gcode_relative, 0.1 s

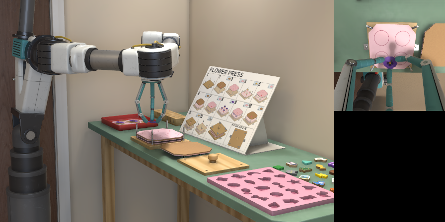R 427 -204 90, 0 1 -100, -50 -87 -1, 33, tips 0 -22 199, 21 12 199, -19 11 199. Base. Camera -489 -1997 518, 47 86 -19, 88 -48 0

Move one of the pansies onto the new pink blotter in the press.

G91 G1 X-0.6 Y-6.7 Z-8.7 A0.0 B0.0 C0.0 S29.3
